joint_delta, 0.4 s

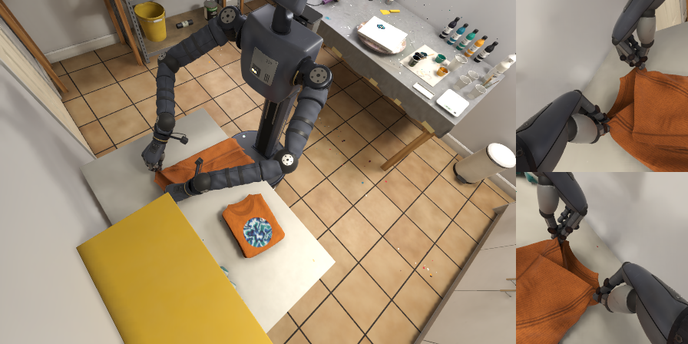R joints 58 29 -72 84 31 -54 49, 654 -98 66, 12 3 -99, 97 22 12, 0, tips 15 48 124, 22 47 124, 8 54 127, -13 47 122, -28 49 109. L joints 66 22 -78 60 78 -37 -12, 693 60 66, 9 -9 -99, -70 70 -13, 0, tips 16 -43 124, 22 -53 127, 2 -48 125, -12 -47 122, -28 -49 109. Torso joints 705. Base. Camera 812 458 1040, -42 -21 -89, -65 75 13

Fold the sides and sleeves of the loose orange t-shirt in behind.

R493515508544464490526500t506535480i496481490m497484492r500500500l500500500 L498532506557480510534500t505462477i496527487m502509494r500499500l500500500 B500500500
